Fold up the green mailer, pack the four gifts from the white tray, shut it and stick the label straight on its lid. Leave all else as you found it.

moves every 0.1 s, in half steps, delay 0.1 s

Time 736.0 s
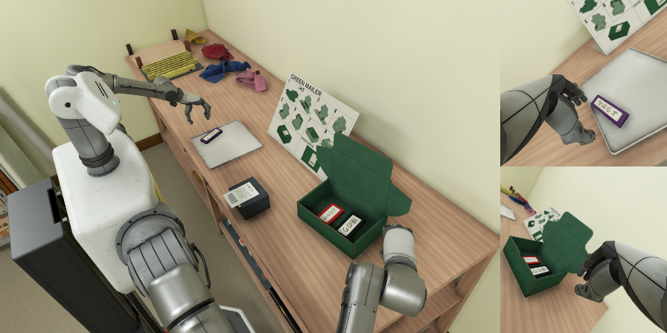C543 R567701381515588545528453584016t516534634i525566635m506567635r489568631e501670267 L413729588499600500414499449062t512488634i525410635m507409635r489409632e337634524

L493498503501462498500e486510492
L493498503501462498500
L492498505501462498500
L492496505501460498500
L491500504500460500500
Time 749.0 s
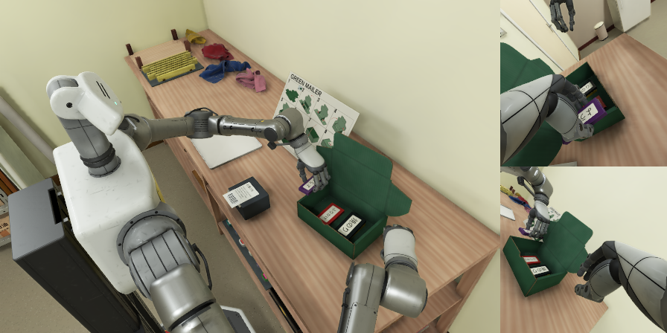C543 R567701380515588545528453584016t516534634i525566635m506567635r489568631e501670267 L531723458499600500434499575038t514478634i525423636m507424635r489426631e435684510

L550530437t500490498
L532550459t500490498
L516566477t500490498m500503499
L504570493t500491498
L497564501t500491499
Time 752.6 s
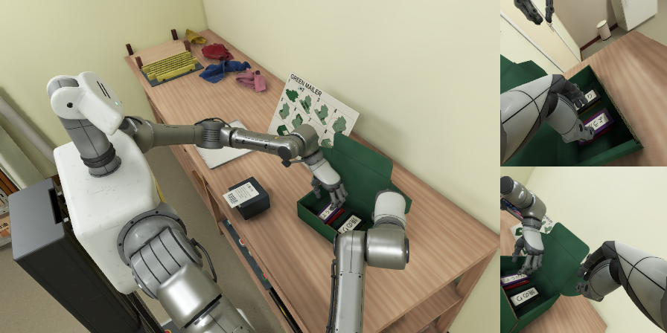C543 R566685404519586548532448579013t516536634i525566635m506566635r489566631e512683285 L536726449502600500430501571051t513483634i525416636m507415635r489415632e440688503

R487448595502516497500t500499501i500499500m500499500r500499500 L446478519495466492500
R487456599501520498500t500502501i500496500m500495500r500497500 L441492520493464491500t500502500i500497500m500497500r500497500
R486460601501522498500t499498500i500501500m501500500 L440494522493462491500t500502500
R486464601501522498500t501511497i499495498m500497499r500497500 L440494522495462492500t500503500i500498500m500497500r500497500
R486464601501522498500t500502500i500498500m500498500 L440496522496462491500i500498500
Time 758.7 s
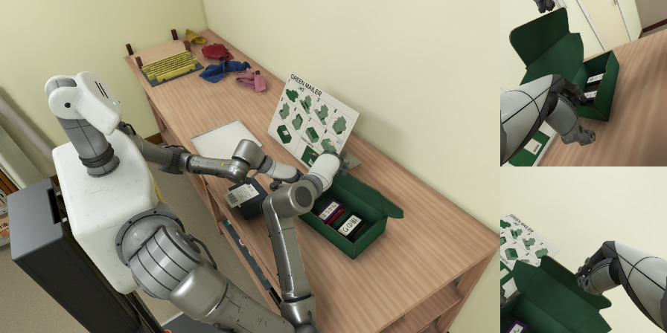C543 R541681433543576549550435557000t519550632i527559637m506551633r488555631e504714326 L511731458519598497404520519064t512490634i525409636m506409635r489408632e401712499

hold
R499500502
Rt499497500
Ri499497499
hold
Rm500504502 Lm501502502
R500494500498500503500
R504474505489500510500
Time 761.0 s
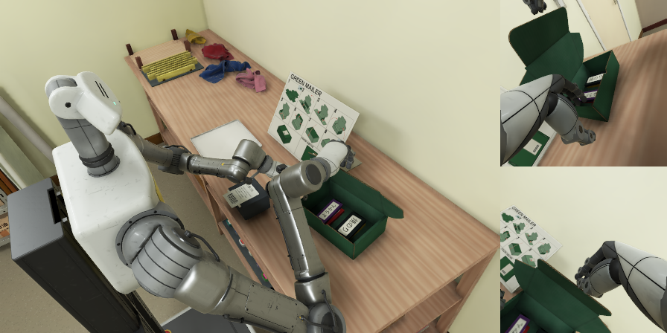C543 R545678437535585540556447564000t518548632i526557636m507554635r488555631e514706334 L512731458519598497404519519064t512490634i525409636m506409635r489408632e401712499

R506512506 L498510499
R512506512505500496500
R517502515507500492500
R513504510510500492500 Lm500501502
R503512502509500493500
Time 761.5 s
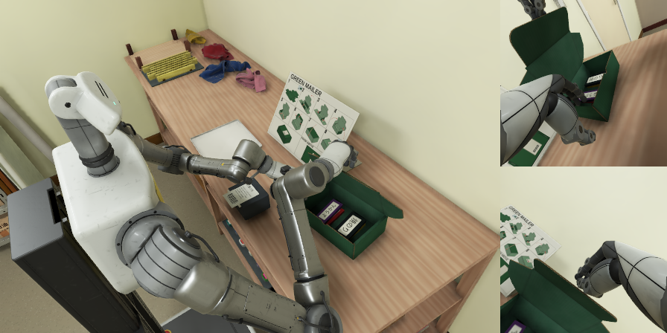C543 R549680440538582543554442561000t518548632i526557636m507554635r488555631e512708334 L512731458519598497404519519064t512490634i525409636m506409635r489408632e401712499

R491526492509500493500
R482538487507500492500
R482548487510500492500
R487554490512500491500e435540465
R494558494512500491500e432538469
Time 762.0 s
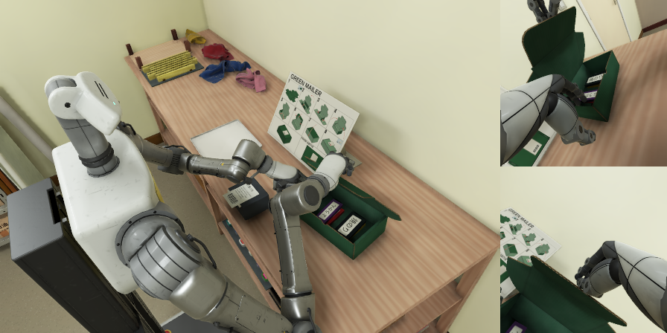C543 R546690438543575550550434556000t518548632i526557636m507554635r488555631e499717327 L512731458519598497404519519064t512490634i525409636m506409635r489408632e401712499

R498560499511500490500e435534480
R506560506
R516556512 Lm500500502
R525550520498500503500
R524538519494500506500
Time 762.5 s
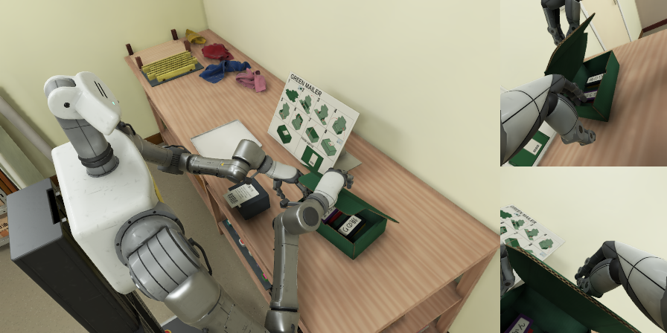C543 R549704440546572552547430554000t518548632i526557636m507554635r488555631e489723325 L512731458519598497404519519064t512490634i525409636m506409635r489408632e401712499

R503496499497500501500i499498499
R477450477504500498500
R466420468503500499500
R468412471496500502500
R476416478492500505500 Lm500500501
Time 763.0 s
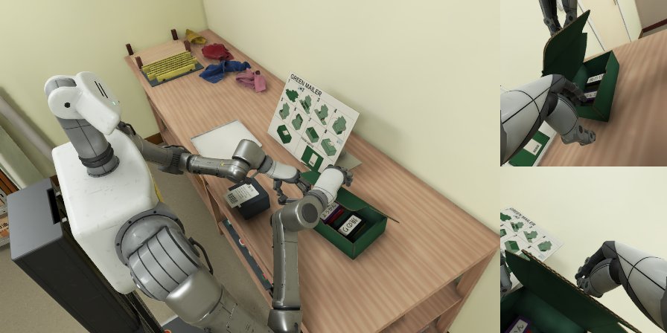C543 R545692436545573551548432555000t518548632i526557636m507554635r488555631e494719324 L512731458519598497404520519064t512490634i525409636m506409636r489408632e401712499

R483424482491500507500e565460511 Lm500500501
R489446487e549468508
R493470491
hold
R498496499 Lm500499501
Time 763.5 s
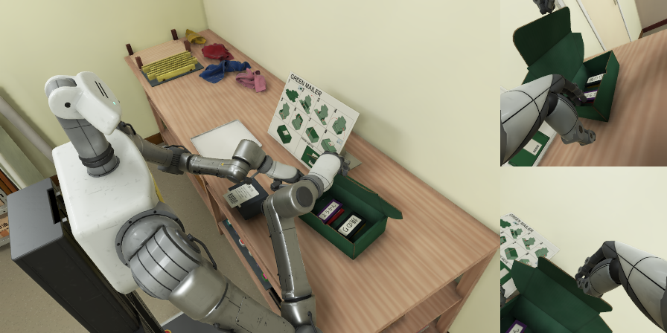C543 R542681433543576549550435557000t518548632i526557636m507554635r488555631e504713325 L512731458519598497404520519064t512490634i525409636m506409635r489408632e401712499

hold
hold
R496480500489500510500
R494462499481500516500
R493466500483500513500
R494482499490500508500
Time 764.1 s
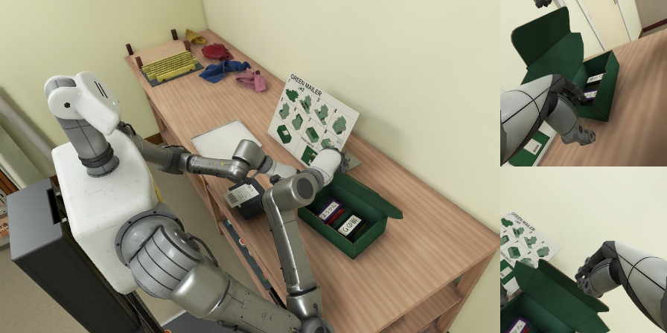C543 R541676433537583542555444562000t518547632i526557636m507554635r488555631e513707331 L512731458519598497404519519064t512490634i525409636m507409635r489408632e401712499

hold
hold
R498498499
Lm500499502
R500500500
R502506501505500496500
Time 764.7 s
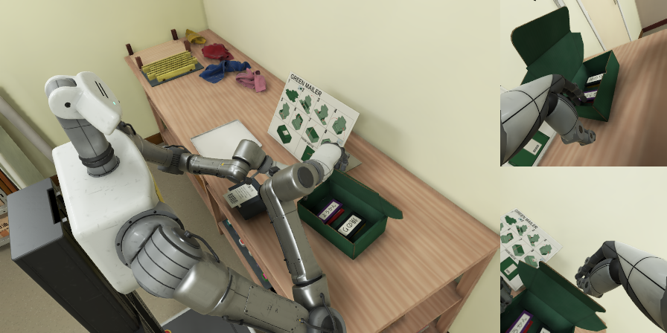C543 R540675433535585540556447564000t518547632i526557636m507554635r488555631e514705332 L512731458519598497404519519064t512490634i525409636m507409635r489408632e401712499

R503510502511500490500
R505514503513500489500
R502514504513500489500
R502514504513500489500
R504514505512500488500
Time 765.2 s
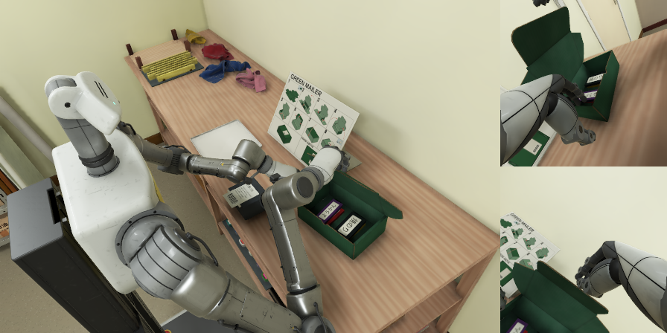C543 R542678434542578547551437558000t518547632i526557636m507554635r488555631e506712328 L512731458519598497404519519064t512490634i525409636m507409635r489408632e401712499

R506516506507500492500
R507516509505500496500
R507514509504500498500
R505512508504500498500
R504510505t502509498i498492497m499497499
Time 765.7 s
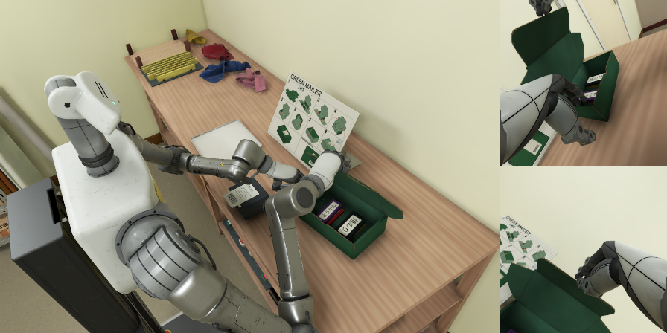C543 R543681436546572552548431554000t518548631i526558636m507554635r488555631e501716327 L512731458519598497404519519064t512490634i525409636m507409635r489408632e401712499

Rt501504500i499494498m499499500r500496500
Rt500503500i499495498
Rm500499499
Ri498494498
Rt500502500
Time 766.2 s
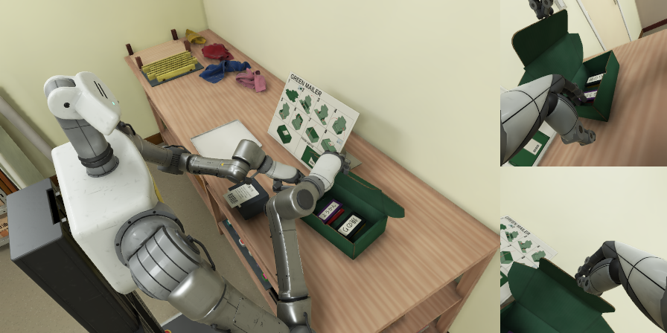C543 R544682436546572552547430554000t519550632i526558636m506555635r488551631e500716327 L512731458519598497404519519064t512490634i525409636m506409635r489408632e401712499

Rt500503500
R500498500496500502500t499500501i498495498m501500500r500502500
R499494497494500506500t499495501i499498498m500502500r500506500
R498490496493500508500t498490502i500504500m500505501r501508500
R496490495494500506500i499502499m500505500r500508500
R496492495496500502500m500504500
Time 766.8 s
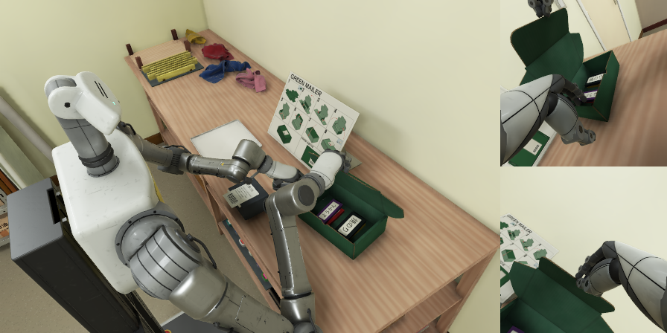C543 R543681435543576549550435557001t517543634i526561636m506559635r489559631e504714328 L512731458519598497404519519064t512490634i525409636m507409635r489408632e401712499

R497496498
hold
hold
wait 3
R502498501491500507500m500499500
R502496504485500514500t500502500i500499500r500499500 Lm499499502
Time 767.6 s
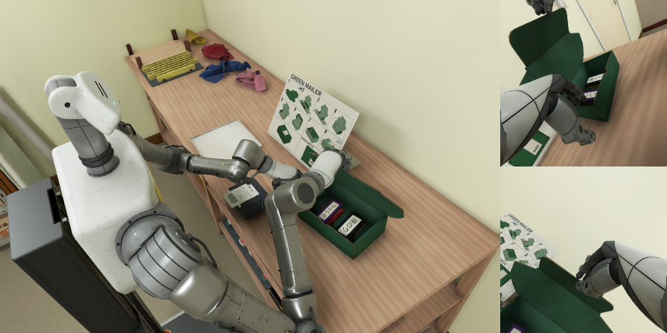C543 R543680435542578547552437558004t517540634i525561635m506561635r488561631e506712329 L512731458519598497404519519064t512490634i525409636m506409635r489408632e401712499

R504494505480500518500t501505500i500495500m500496500r500496500e553458525
R504494505480500518500m500495500
R504496505482500515500t501504500i500495500r500496500
R502498504486500512500t500504499i499497499m500499500r500497500
R501500503490500508500t501508497i499495498m500499499r500494500
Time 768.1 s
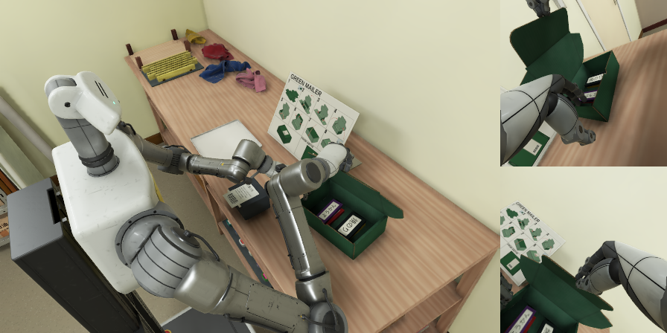C543 R544680436530589534559455567000t517544635i525556636m506556635r488556631e517703335 L512731458519598497404520520064t512490634i525409636m506409636r489408632e401712499

R502504501t501506498i499497499r500497500 Lm500498501
R503506502m500499500r500496500
R502510501t500504499
R493520496506500494500t501508498i499495498m500499500r500503500
R486532489514500488500r501500500
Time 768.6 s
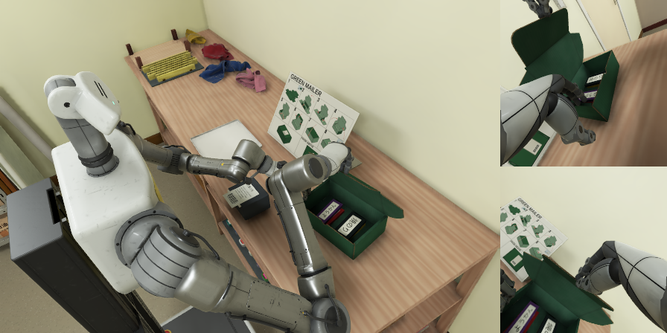C543 R544682436529590533559456567000t518545635i525555635m506556635r488552631e516704334 L512731458519598497404519520064t512490634i525409636m506408635r489408632e401712499

R482540484520500482500t501508497
R482542484523500481500t501508497r500498500
R485544486523500481500t501508497
R487542490520500482500t501508498
R491532495513500487500t501508498r500499500
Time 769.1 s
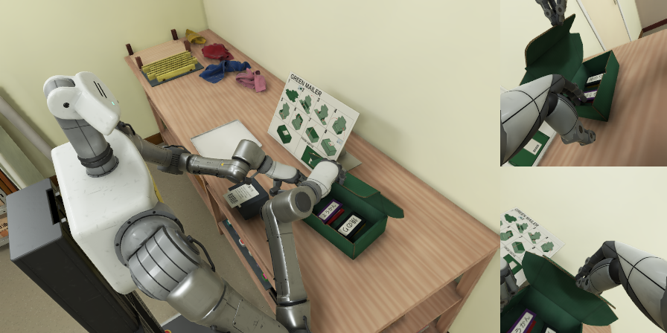C543 R540690433543576549550435557000t518546634i525556635m506556635r488552631e496718322 L511731458519598497404519519065t512490634i525409636m506408635r489408632e401712499

R497520498507500492500t501508498 Lm501500502
Rt501508497m500498499
Rt501508497
Rt501508497
Rt501508497 Lm500499501
R500506500t501508497
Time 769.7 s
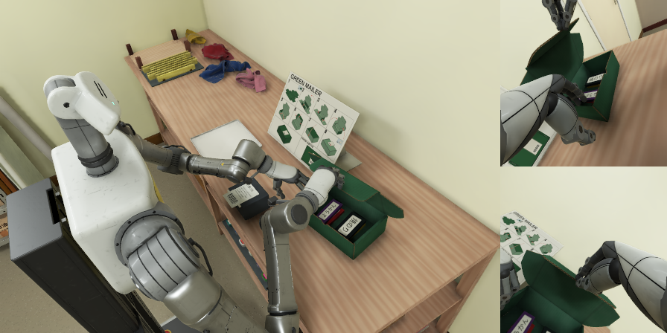C543 R539692432545573551548432555000t518546634i525556635m507556635r489551631e492720320 L512731458519598497404519519064t512490634i525409636m507409635r489408632e401712499

R500522500504500498500t501508497
R500538500505500496500t501508498
R502546504506500494500t501508498e456520488
R506546506508500495500t501508498
R511548509507500497500
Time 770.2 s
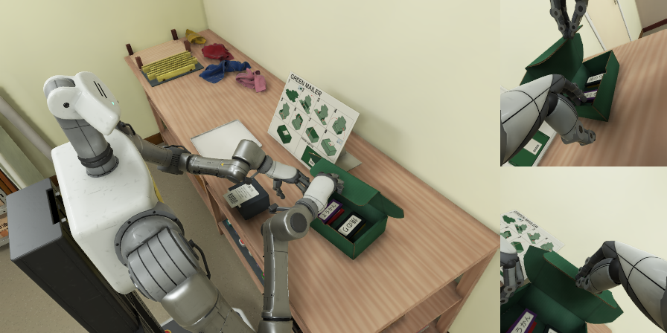C543 R540700433548569554546428552000t518546635i525556635m507556634r489551631e483724318 L512731458519598497404519519064t512490634i525409636m507409635r489408632e401712499

R516546512505500496500t501508497r500503500
R522542518t501509497
R525536520t501510497i499494498
R529532522499500502500t501511496i499493497m500499500r500501499
R525524520495500504500t501511496i498492497
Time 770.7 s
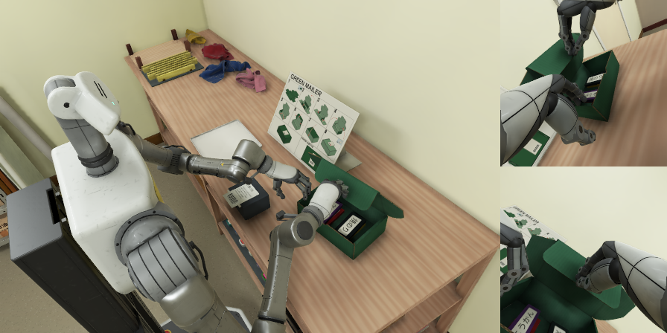C543 R546710437549568555545426551000t518547634i525556636m506555634r489554631e479726322 L512731458519598497404519519064t512490634i525409636m507408635r489408632e401712499

R499488497497500501500t501510496
R468448471t501512495i498492497m500497499 Lm499500502
R454424460498500503500t501513495i498491497e531480465
R457416463494500506500t501515494i498490496e556470473
R467416469491500507500t501512496i498491497
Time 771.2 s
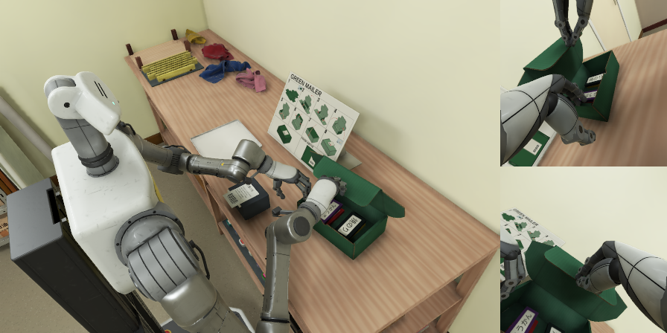C543 R540698432547571553547429553000t518548634i525556636m507555635r489554630e486722318 L511731458519598497404519519064t512490634i525409636m506409636r489408632e401712499

R473422475491498507500t501503499i499497499m499500500r500502501
R483444482t500501499i499498499m500501500
R490470489
R496490495499500502500t501503499m500499500
Rt501504499i500497499m500499500 Lm500499501
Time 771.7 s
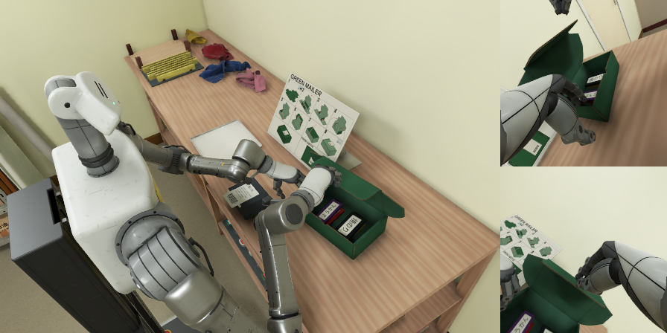C543 R535686428544574551549433556000t518546634i525556636m507555635r489556631e495718318 L512731458519598497404520520064t512490634i525409636m506409636r489408632e401712499

hold
hold
R538494476499494502500 L499486506t500502500i500498500m500496502r500498500
R576490452497488501500t500502499i499498499m500501500 L500460516501498503500
R595488438497484501500t499496500i499503500m500504501r500504500 L503446537500490493500m500498500
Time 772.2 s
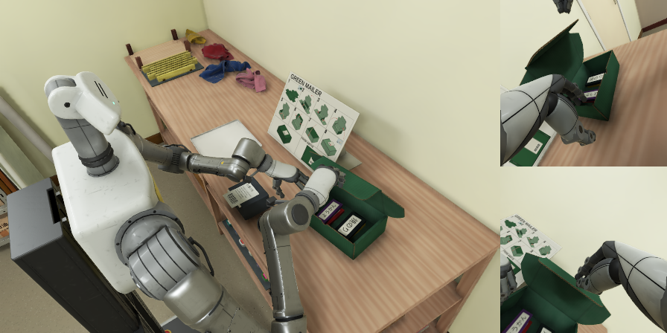C543 R543686424541575551547434559000t518546634i526556636m507555635r489556631e500712310 L512728460518598497404519519068t512491634i525408636m506406637r489407632e402711501

R593488439499484502500i500502500m500502501r500502500 L500450554500480481500m500501499
R592494452499488502500t499494500i500505500m500505500r500505500 L497458571498474476500
R593504470497490501500t500497500i500502500m500502500r500502500 L498462581499472474500t500499500m500502499r500501500
R599516487500492500500t499495500i500505500m500505500r500505500 L505464585500472472500t500496500i500502500
R604524497500494500500t500499500i499501500m500502500r500502500 L510466583500474472500t500499500i500501500
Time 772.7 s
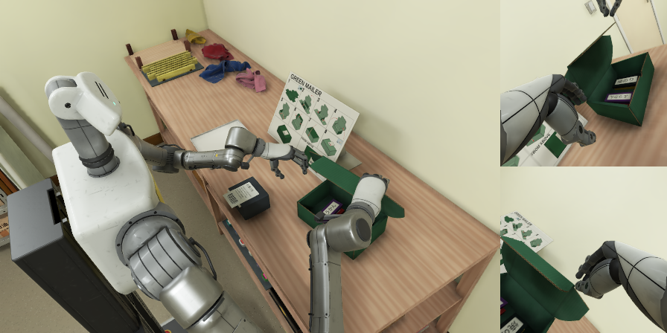C543 R568686414534577555541436565004t517540634i525561636m507560635r489561631e510692293 L513716478538593502408538498066t512490634i525408636m506408636r489407632e393713500

R604530502500496500500t499496500i499504500m500505500r500505500 L522464576502474473500
R601532503500496500500t500499500i500501500m500502500r500502500 L535462570502476473500i500499500
R593532505501496498500t499495500i500505500m500505500r500505500 L549462562505476473500
R580530506499496497500t500499500i500502500m500501500r500501500 L557464553507478474500
R554530507t499496500i500505500m500504500r500504500 L559470531506482478500e557516460
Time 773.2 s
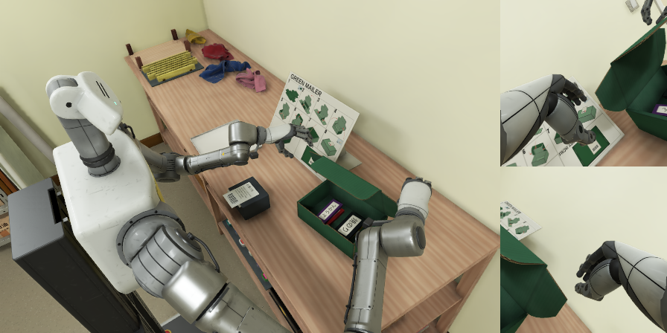C543 R594694415531576556538435567014t516535634i525566635m507566635r488566631e521681296 L525707496557581514421558481066t512490634i525408636m506408635r489407632e397718492

R524528510t500499500i500501500m500501500r500501500 L556476508505486484500e559512461
R503528514t499495500i500504500m500505500r500505500 L549484481
R493526515t500499500i500501500m500501500r500501500 L542492462
R490526513t499496500i500504500m500504500r500504500 L525496471
R490524513500500500500t499494500i500507500m500506500r500506500 L507498488
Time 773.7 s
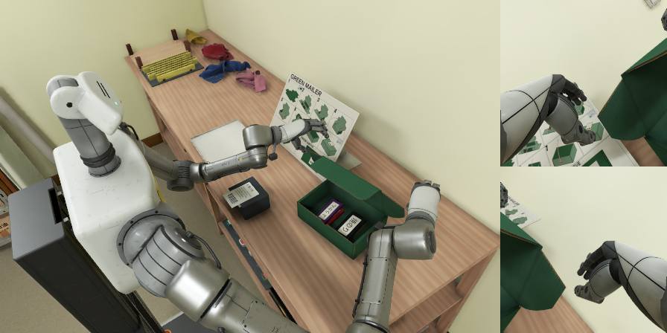C543 R598702417532576556537436567021t516532634i525569635m507569635r488570631e522683301 L537703492561577519426564478066t512490634i525408636m506408635r489407632e410720483

R492516509t498490500i500510500m500510500r500510500
Rt498489500i500511500m500511500r500511500
Rt498489500i500511500m500511500r500511500
Rt498490500i500510500m500510500r500510500
hold
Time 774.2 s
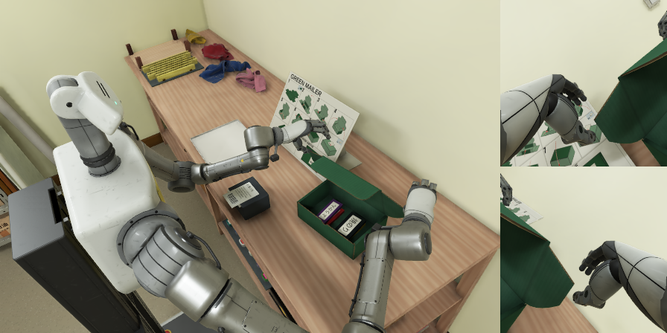C543 R597704418531577556537436567052t513517634i525585636m507585635r488586631e521685302 L537703492561577519426564478066t512490634i525408636m506408635r489407632e410720483

hold
R496496502
hold
R495496501 L496498502
hold
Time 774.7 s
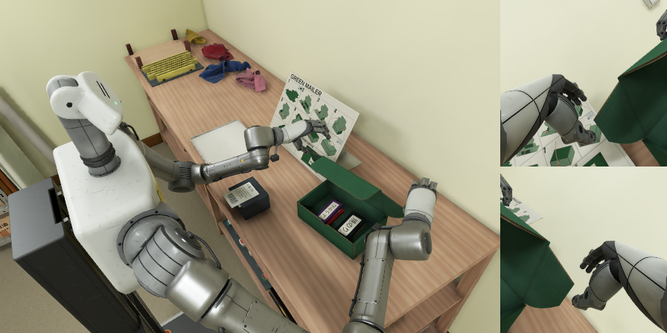C543 R597704418531577556537436567058t512514634i525588636m507588635r488589631e521685302 L537703492561577519426564478066t512490634i525408636m506408635r489407632e410720483

hold
hold
R493496508t500498500i500502500m500502500r500502500 L500498496
R489494514t500499500i500501500m500501500r500501500 L502498489
R487494518t499496500i500503500m500504500r500504500 L504498486
R486494515m500503500 L503498488
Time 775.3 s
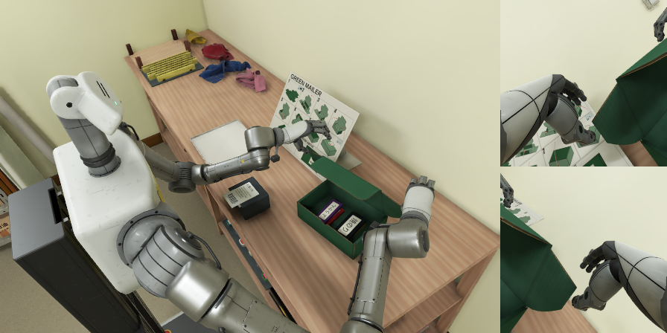C543 R595704421531577556537436567061t512512634i525590636m507590635r488590631e521687303 L538703491561577519426564478066t512490634i525408636m506408635r489407632e411721482

R480498509 L498500485
R474502501i500501500 L492502479
R469504493500498500500 L487506476
R467506492500494500500 L483508474498504499500
R464506494502490501500t501503500 L482508468498508499500
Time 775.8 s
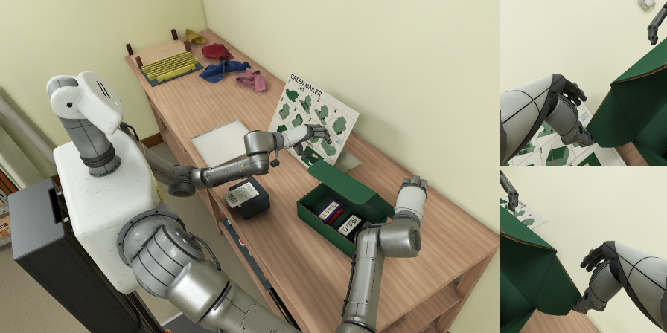C543 R590705420531577556536436568069t511506634i525592636m507592635r488593631e519689301 L536705486561577518426564479069t511493634i525408636m506408635r489407632e409722479

R460508497502488501500 L484508465499512497500
R459506499502486501500t501506500 L487508464498514499500t501495500
R462506498500486500500 L487506467498514499500t501494500
R474502501500490500500t501506500 L492504479498510499500t501494500
R485500502t501506500 L495502490498506499500t501495500
